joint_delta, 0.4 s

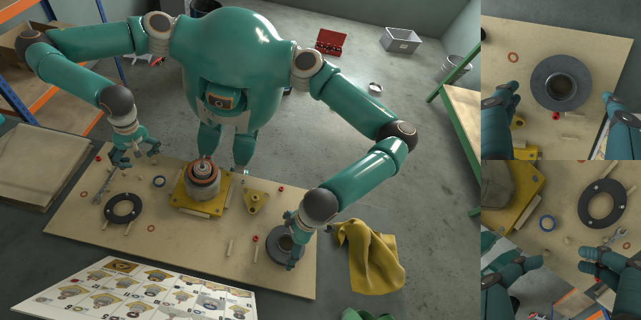R joints 92 71 -62 124 -86 91 -62, 405 -186 125, 0 0 -100, 72 -69 -1, 47, tips 0 -33 129, 12 31 131, -12 31 130. L joints 83 75 -63 100 -90 86 50, 506 306 77, 0 0 -100, 99 11 0, 126, tips 0 73 146, 12 -72 147, -12 -72 147. Torso joints 432. Base. Camera 774 139 766, -59 -4 -81, -23 97 12

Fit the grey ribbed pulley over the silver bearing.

R436567497500469458423499t500500500i500500500m500500499 L500499499499499500500500t500500500i500500500m500500500 B500500500
